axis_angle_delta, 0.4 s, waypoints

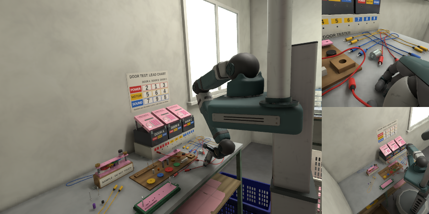R 303 -154 -2, 55 13 -83, 25 -97 1, 12, tips 18 28 106, 17 66 108, 6 43 74. Camera -76 733 527, 58 -79 -18, -81 -57 -10

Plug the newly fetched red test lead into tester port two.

position: 0.6 0.2 1.4; rotation: 0.44 -0.49 0.75 0.1; gripper: 1.2; thumb: 0.0 0.0 0.0; index: 0.0 0.0 0.0; middle: 0.0 0.0 0.1
